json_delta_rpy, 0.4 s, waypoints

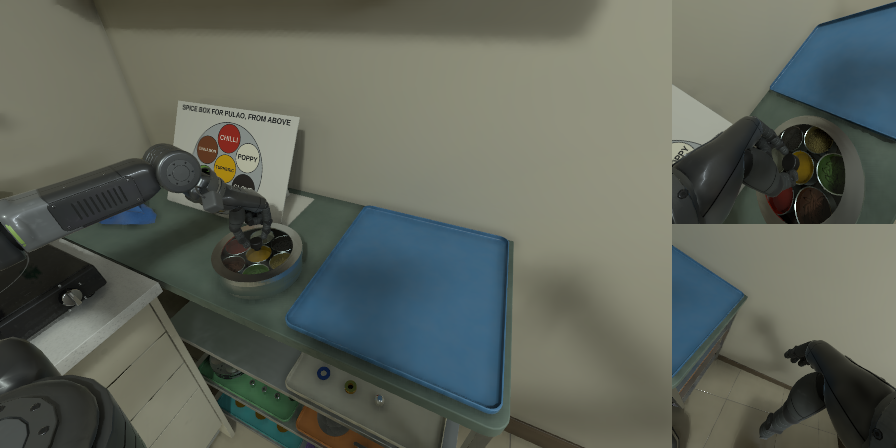R 404 -206 233, 0 0 -100, 100 0 0, 96, tips 15 -12 123, 21 106 124, 4 106 125, -13 107 122, -28 104 102. L 397 483 92, 0 0 -100, -97 26 0, 16, tips 15 -24 125, 15 -65 126, 7 -46 63, -10 -42 56, -22 -42 51. Base. Camera 83 51 501, 66 46 -60, 56 -83 -2

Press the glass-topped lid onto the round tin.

{"right": {"position": {"x": -0.1, "y": -0.1, "z": 0.0}, "thumb": {"thumb_x": 0.0, "thumb_y": 0.1, "thumb_z": 0.0}}, "left": {"position": {"x": -10.6, "y": -1.9, "z": 74.9}, "grip": 0.44, "thumb": {"thumb_x": -0.1, "thumb_y": 18.7, "thumb_z": -0.3}, "index": {"index_x": 0.0, "index_y": -22.1, "index_z": -0.3}, "middle": {"middle_x": 0.0, "middle_y": 2.6, "middle_z": 8.5}, "ring": {"ring_x": 0.1, "ring_y": 2.3, "ring_z": 6.1}, "little": {"little_x": 0.8, "little_y": 2.5, "little_z": 6.2}}}
